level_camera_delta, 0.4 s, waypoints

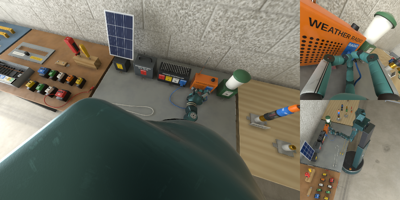R 392 669 390, 81 6 58, 58 -5 -81, 0, tips 0 -1 145, 10 6 150, -10 6 150. Base. Head 41 64. Camera 720, 0 90 44, 100 0 0

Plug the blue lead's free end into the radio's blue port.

R503501506500500501542t500522482i460477459m539477459 B500500500
